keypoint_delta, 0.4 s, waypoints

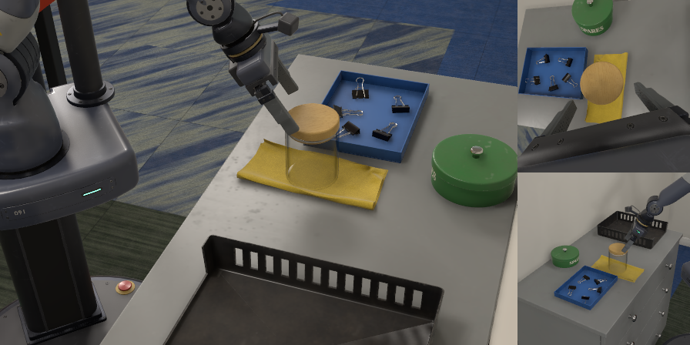R 21 700 1089, 50 87 -1, -3 0 -100, 110. Camera 846, -3 61 79, 100 4 0

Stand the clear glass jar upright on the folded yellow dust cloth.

R484460501501499499501499499
